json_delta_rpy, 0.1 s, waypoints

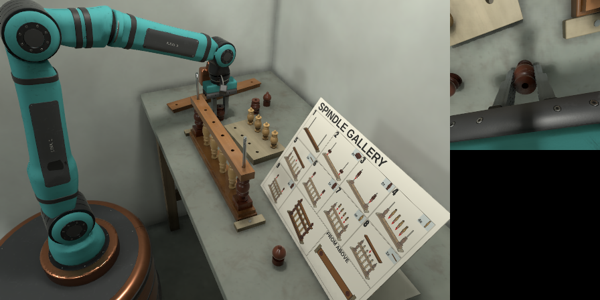R 603 227 34, -1 -1 -100, -98 -19 1, 30. Camera 413 -864 718, 15 78 -61, 98 -19 0

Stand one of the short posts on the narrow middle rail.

{"arm": {"position": {"x": -0.3, "y": -0.4, "z": 61.5}, "rotation": {"roll": 0.3, "pitch": -0.3, "yaw": 0.0}, "grip": 0.00}}
